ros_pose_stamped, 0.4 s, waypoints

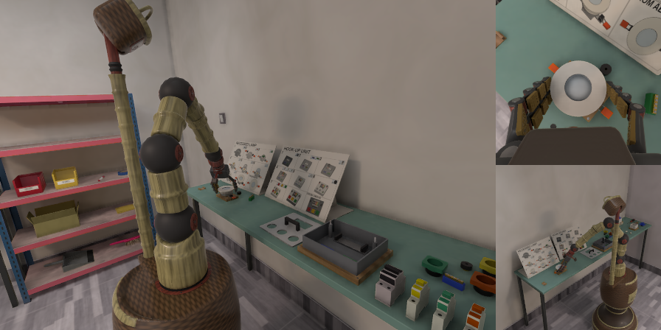R 461 418 50, 39 36 -85, 67 -74 -1, 98. Base. Camera -177 -697 484, 57 79 -23, 80 -60 -7
pose: {position: {x: 0.4611, y: 0.4182, z: 0.0499}, orientation: {x: -0.899, y: -0.342, z: -0.253, w: 0.102}}
gripper: {position: 0.0984}
base: {forward: 0.0000, left: 0.0000, turn_left: 0.000}

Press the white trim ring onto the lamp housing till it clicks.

pose: {position: {x: 0.4613, y: 0.4173, z: 0.0538}, orientation: {x: -0.900, y: -0.343, z: -0.251, w: 0.101}}
gripper: {position: 0.1055}
base: {forward: 0.0000, left: 0.0001, turn_left: 0.000}
